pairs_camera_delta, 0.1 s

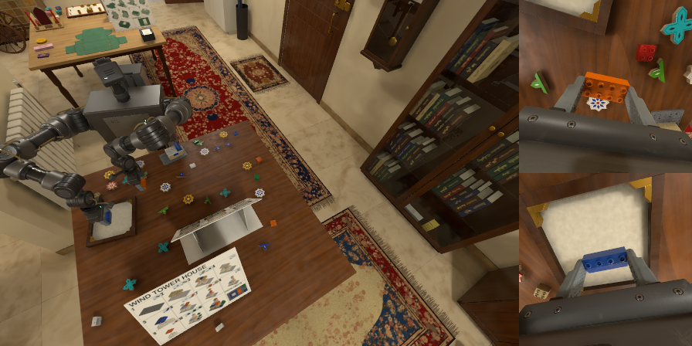R -772 225 1095, -5 55 83, 32 80 -51, 62. L -647 57 1185, -5 54 84, -32 -80 50, 62. Base. Camera 1156, 5 -55 -83

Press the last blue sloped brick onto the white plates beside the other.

R: position x=-1 y=-4 z=+0 rotation rx=-0.3 ry=+0.0 rz=-0.1 grip=-10 | L: position x=-1 y=-3 z=+1 rotation rx=-0.2 ry=+0.1 rz=+0.0 grip=-10 | base forward=-27 left=+0 turn_left=+0.1
